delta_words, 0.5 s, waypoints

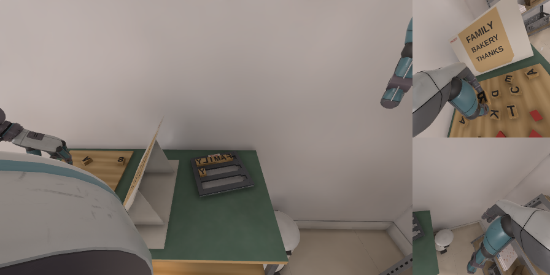R 324 118 302, 0 100 0, 75 0 66, 119, tips 21 -14 152, 30 130 154, 6 130 155. L -552 519 504, -1 100 3, -95 0 -32, 20, tips 22 -29 153, 23 -84 155, 9 -55 79. Base. Camera 1492, 0 60 80, 100 0 0

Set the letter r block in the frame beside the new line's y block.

R right 0t500500500 L right 138 up 77 away 31 tipaway 3 ccw 18 close 15t501489498i501509498m500500500 B500500500
